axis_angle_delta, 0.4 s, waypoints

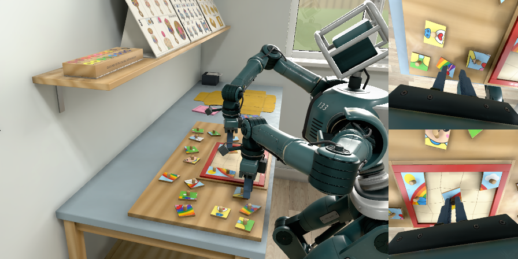R 427 -3 868, -2 0 -100, 22 -98 0, 11. L 321 279 854, 1 -1 -100, -6 -100 1, 30. Base. Camera 262 1169 1409, 24 -90 -38, -97 -26 2

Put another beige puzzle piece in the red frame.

right position: 3.1 5.2 -1.6; rotation: 0.00 -0.02 -1.00 19.0; gripper: 0.0
left position: -1.1 2.0 -0.5; rotation: 0.80 0.59 -0.10 0.5
base: 0.0 0.0 0.0
